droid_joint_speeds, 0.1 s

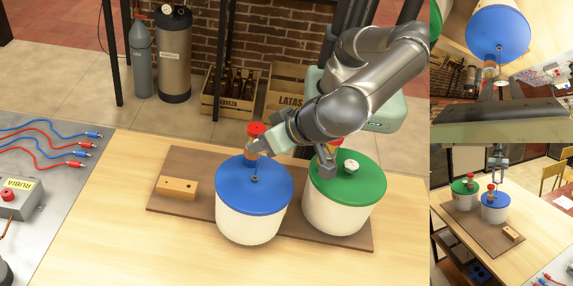R joints -12 58 -62 53 9 94 94, 600 -245 265, -39 -50 -77, 78 -62 0, 34. Torso joints 454. Base. Camera 1199 -260 803, -73 -10 -68, -18 98 6

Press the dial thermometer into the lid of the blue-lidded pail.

[-0.02, 0.01, 0.01, 0.06, 0.01, -0.05, 0.02, 0.77, 0.000, 0.000, 0.000, 0.00]
